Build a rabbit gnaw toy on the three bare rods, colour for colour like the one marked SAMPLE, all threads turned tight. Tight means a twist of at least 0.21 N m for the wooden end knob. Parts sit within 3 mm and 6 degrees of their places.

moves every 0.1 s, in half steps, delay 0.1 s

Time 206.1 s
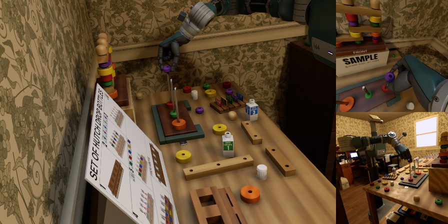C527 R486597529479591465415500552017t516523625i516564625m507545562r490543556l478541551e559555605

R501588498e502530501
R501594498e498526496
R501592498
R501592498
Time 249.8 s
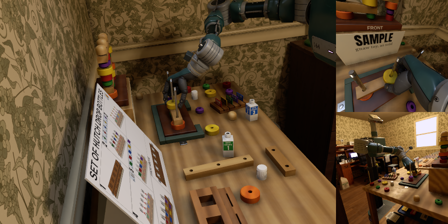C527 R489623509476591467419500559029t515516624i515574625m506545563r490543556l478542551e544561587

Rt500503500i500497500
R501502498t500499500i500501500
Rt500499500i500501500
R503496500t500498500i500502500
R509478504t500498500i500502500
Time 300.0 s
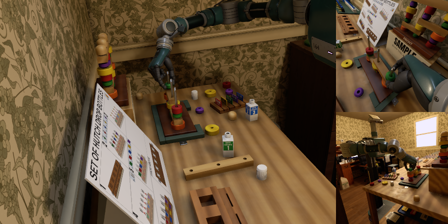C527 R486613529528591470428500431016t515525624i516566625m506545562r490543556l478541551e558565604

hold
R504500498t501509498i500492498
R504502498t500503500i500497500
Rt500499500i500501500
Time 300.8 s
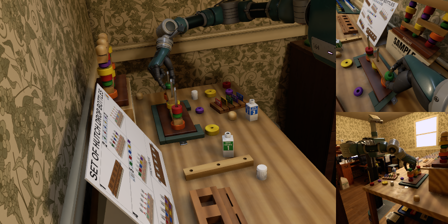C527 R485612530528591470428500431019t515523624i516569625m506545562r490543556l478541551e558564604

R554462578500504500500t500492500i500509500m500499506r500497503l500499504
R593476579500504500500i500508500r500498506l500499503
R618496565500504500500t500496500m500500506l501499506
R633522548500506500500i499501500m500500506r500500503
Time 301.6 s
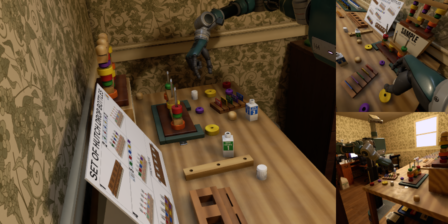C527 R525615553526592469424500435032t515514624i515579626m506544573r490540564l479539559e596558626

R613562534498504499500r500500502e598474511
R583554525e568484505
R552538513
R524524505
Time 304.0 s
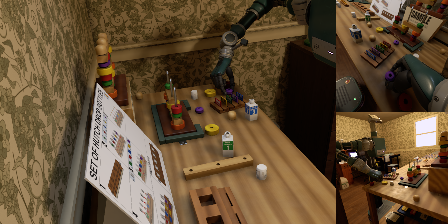C527 R547638559525591468422499437017t515523624i515567626m506544574r490540566l479539559e613554628

Rt500505499i501494498m500500499r500500499l500500499
R502500497t501510498i502490497m500500497r500500497l500500498
Rt501512497i502489497l501500497
R502498497m500500497r500500497
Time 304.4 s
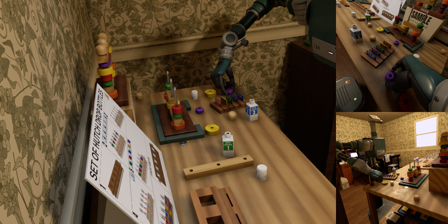C527 R548638559525591468422499437016t515524624i516566625m506544573r490540564l479539558e613554628

R500488497t501512497i501489497m500500497r500500497l501501497
R498474496m500500497r500500497
R490456490m500500497r500500497l500500498
R480442480m500500497r500501497l500500498
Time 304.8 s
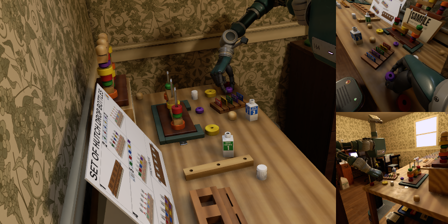C527 R547633559525591468422499437016t515524624i515566625m507544568r490540560l479540555e614553628

R460432466
R443428456m500500497r500501498l500501498
R424428445
R412428437m500500497r500501498
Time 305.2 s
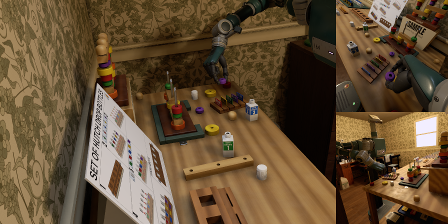C527 R538621553525591468422500437016t515524624i515566625m507544565r490541558l479540552e610554628

R404430431
R402432427i502488497m500501498r499501499l500501499
R402436424e385510457
R403438426
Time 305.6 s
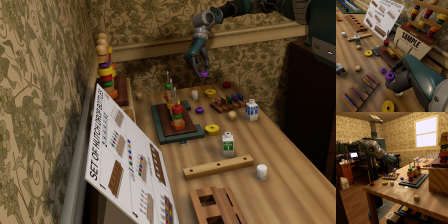C527 R517608539526591468422500437016t515524624i515566625m507545563r490542556l478541551e589560624

R402440424r500502499
R406446422
R411454421
R422462427
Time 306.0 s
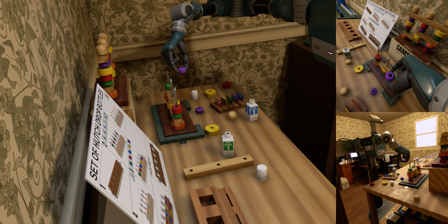C527 R496596525526591468422500437016t515524624i515566625m507545562r490543556l478541551e566560612

R443474442
R464482462
R484492481e482494480
Re493496493
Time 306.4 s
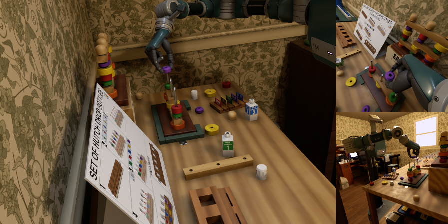C527 R485592514525591469422500437016t515524624i515566625m507545562r490543556l478541551e553559599

hold
R503500500
R503498495
R510502485
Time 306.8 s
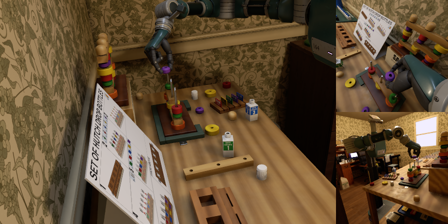C527 R485592514525592468422500437016t515524624i515566625m507545562r490543556l478541551e552558599

R520506475
R523508472
R519510477
R513510485
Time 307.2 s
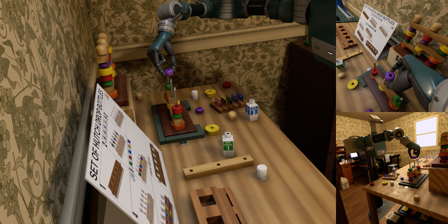C527 R488593510525592468422500437016t515524624i515566625m507545562r490543556l478541551e552558598

R507512493
R504516498
R503524500
R501540498
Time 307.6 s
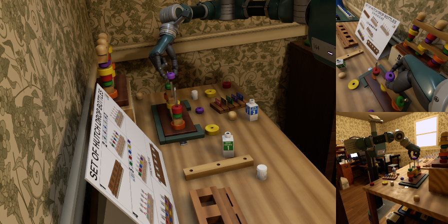C527 R489597509525592468422500437016t515524624i515566625m507545562r490543556l478541551e552560598

R501556498e503516502
R501568498
R501564498
R504548498
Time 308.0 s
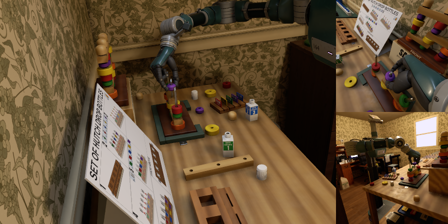C527 R488608509525591468422500437016t515524624i515566625m507545562r490543556l478541551e552563599

R504526498
R503510500
hold
hold
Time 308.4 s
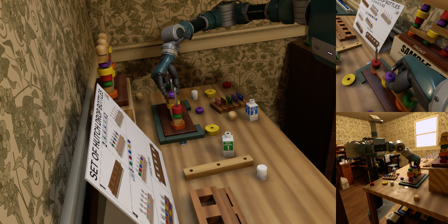C527 R489613509525591468422499437016t516524624i515566625m507545562r490543556l478541551e553566598

hold
R502500497t500506499i500494499
Rt499500500i500499500
Rt500499500i500501500
R502498501t500498500i500501500
R496484509t500498500i500502500
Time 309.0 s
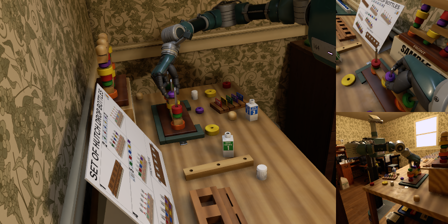C527 R488613509525592468422500437019t515522624i515567626m507545562r490543556l478541551e553566598

R490464520t500497500i500503500
R496438534500502500500t500492500i500510500m500499504r500498504l500500502
R513424544500506500500t500487500i500515500m500499506l500499503
R546434553500516500500t500486500i500516500m500500507r500498507l501498506
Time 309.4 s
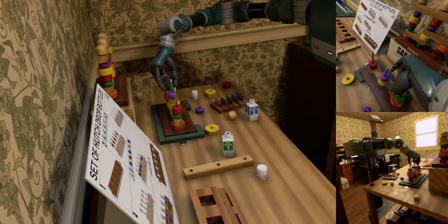C527 R487605514525591468422500438027t515517624i515574626m507544565r490542558l478541552e554564600

R577462558500530500500t500492500m500500506r500500504e578474573
R597500567500546500500m500500505r500500504l500500503e607480587
R603530576500556500500m500499504l500500502
R599554586500564497500r500500502
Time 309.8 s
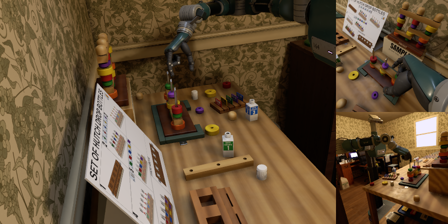C527 R505601529514592463407499464044t515506624i515587626m507544573r490541564l478540558e576558618

R590560587498568499500
R581566590498568499500r500499501l501500501
R571568593498566499500r500499501
R560572592500558500500
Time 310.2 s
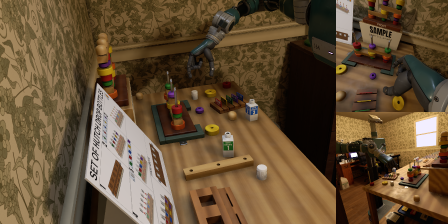C527 R521614547495591459401499510044t515506624i515587626m507543574r490541565l479539559e602557627

R549574582500548500500r500500501
R531566557501532498500
R515550530501518498500
R506528509501508498500
